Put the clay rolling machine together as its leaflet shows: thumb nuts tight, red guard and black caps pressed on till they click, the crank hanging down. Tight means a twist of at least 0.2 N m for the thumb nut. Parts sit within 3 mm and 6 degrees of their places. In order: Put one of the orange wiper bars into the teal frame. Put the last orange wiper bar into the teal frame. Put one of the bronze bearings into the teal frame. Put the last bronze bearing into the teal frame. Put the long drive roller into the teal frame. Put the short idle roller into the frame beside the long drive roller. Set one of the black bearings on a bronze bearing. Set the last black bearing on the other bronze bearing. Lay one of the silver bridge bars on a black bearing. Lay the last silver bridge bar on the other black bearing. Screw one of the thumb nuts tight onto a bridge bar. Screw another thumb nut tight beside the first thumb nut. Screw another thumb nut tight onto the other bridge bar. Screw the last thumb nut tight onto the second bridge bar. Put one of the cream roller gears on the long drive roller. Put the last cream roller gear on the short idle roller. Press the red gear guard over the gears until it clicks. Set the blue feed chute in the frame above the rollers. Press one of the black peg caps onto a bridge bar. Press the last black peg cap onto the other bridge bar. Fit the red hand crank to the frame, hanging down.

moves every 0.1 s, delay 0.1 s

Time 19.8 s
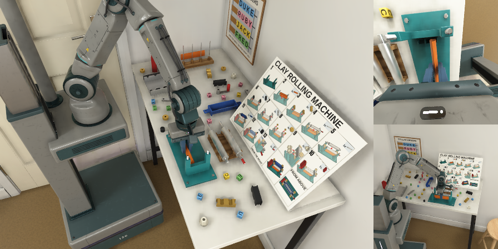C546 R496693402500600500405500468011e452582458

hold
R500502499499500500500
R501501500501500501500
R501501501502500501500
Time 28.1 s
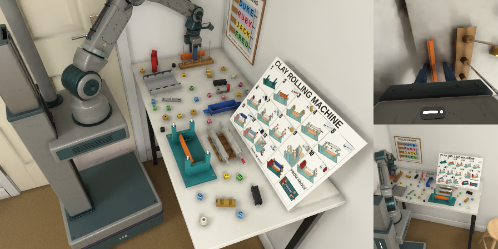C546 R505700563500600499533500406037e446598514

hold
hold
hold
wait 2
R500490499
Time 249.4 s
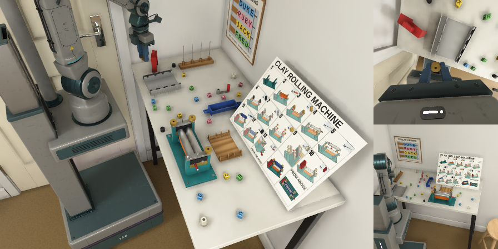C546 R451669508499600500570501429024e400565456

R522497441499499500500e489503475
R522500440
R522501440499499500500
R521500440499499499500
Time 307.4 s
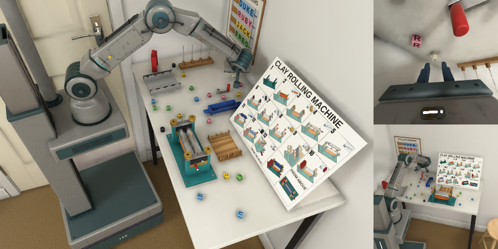C546 R552693521503571570400500504030e475606477

R500508500
R500503500
hold
R500500500500500501470
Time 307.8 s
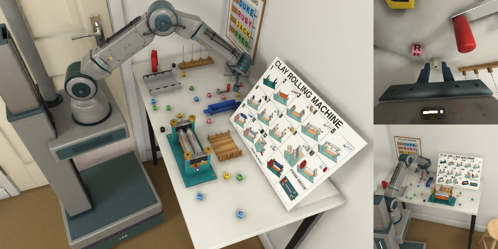C546 R552697521503571570400500504030e476607477

hold
R500500500500500500500
hold
hold
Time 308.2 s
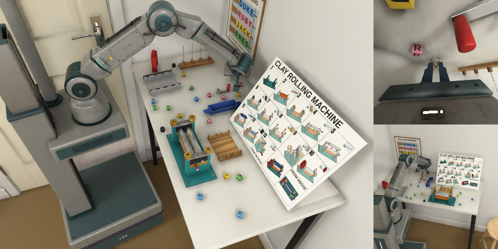C546 R552697521502571570400499504015e477608477

hold
R499491500
R498480498498499500500
R494472491489495500500
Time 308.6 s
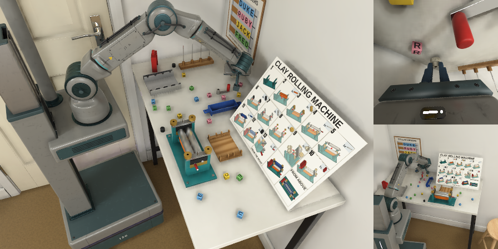C546 R552695521502571570400499504015e476607477

R488470482479491501500
R475476469472488502500
R465486455469486503500
R459494447470486504500
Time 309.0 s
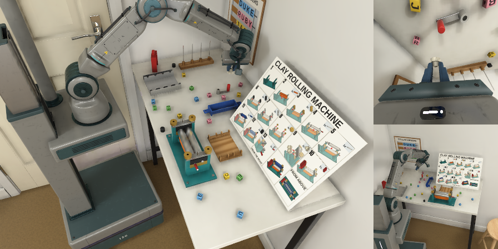C546 R544684511493589544400497490015e468599482

R458499444471486504500
R458501444471485506500
R458500444471485507500e479489518
R458499444470485508500
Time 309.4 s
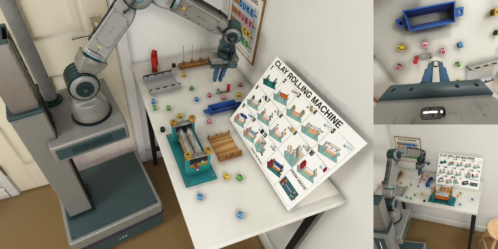C546 R527683487482598502405483473015e458590487

R457498444470485509500
R458497444471485511500
R458497445471486512500
R459496445471486513500
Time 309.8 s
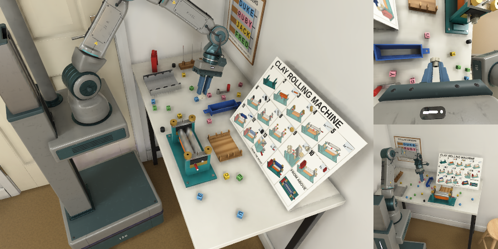C546 R509682463475587457416459466015e449586494

R460496447471487513500
R465502452472488514500
R472507460474489513500
R485508471483493509500
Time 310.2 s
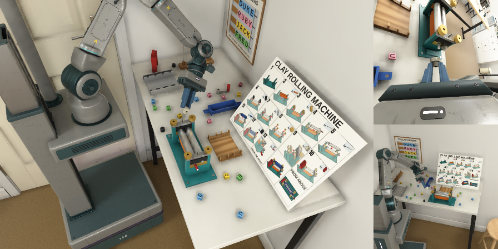C546 R494681442472557423432431474015e445589502

R496506481493497504500
R501503489498500501500
R501502496
hold
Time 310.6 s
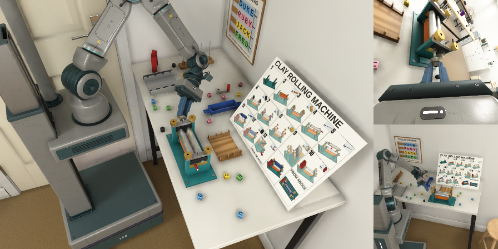C546 R492683435473546416437425479015e449594508

hold
hold
R500500498
R501500496
R502500495
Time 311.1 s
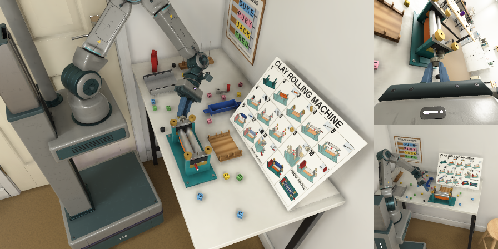C546 R492684435473546416437425479015e449595508

R502500495
R501499495
R501499495
R502500496
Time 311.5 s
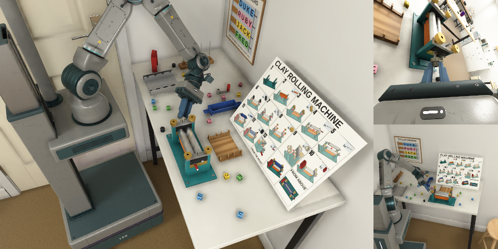C546 R492683433473546416437425479015e450595507

R502500495
R502500495
R501500495
R501500496
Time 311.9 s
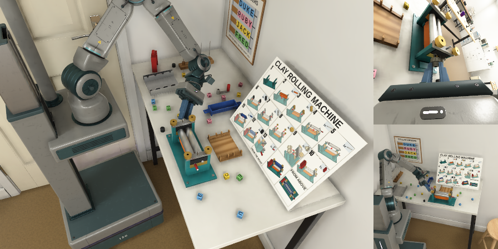C546 R493683431473546416437425479015e451595506

R501500496
R502500495
R502500495
hold
